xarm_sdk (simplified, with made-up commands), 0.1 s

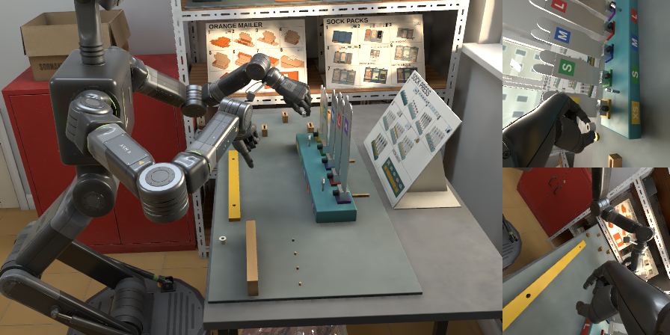R 418 -129 145, 32 4 -95, -11 99 1, 14, tips 15 27 124, 15 67 125, 6 43 74, -10 40 66, -21 39 59. L 638 199 135, 45 30 -84, -67 74 -10, 5, tips 15 -33 124, 16 -60 125, 7 -45 65, -10 -42 58, -22 -41 52. Base. Camera 332 -1366 807, 7 87 -48, 99 -10 -4
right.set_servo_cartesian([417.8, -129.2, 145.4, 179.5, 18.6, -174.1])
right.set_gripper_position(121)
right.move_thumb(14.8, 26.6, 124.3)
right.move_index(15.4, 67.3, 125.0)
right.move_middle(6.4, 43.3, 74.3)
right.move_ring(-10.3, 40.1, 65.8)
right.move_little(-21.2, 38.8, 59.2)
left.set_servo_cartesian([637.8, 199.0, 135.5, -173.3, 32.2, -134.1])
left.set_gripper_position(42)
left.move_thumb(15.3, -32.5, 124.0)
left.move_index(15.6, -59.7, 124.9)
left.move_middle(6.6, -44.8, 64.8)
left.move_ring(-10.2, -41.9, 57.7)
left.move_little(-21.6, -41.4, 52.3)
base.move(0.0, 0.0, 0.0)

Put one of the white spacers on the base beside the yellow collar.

right.set_servo_cartesian([418.0, -129.6, 145.3, 179.5, 18.6, -174.1])
right.set_gripper_position(116)
right.move_thumb(14.6, 26.7, 124.3)
right.move_index(15.4, 66.4, 124.9)
right.move_middle(6.2, 43.4, 74.2)
right.move_ring(-10.4, 40.1, 65.8)
right.move_little(-20.9, 39.0, 59.2)
left.set_servo_cartesian([632.1, 135.9, 141.4, -178.1, 33.4, -137.6])
left.set_gripper_position(0)
left.move_thumb(16.3, -43.6, 121.0)
left.move_index(17.7, -50.1, 122.2)
left.move_middle(6.6, -44.8, 62.8)
left.move_ring(-10.2, -42.7, 56.2)
left.move_little(-21.6, -41.3, 50.9)
base.move(0.1, 0.0, 0.0)
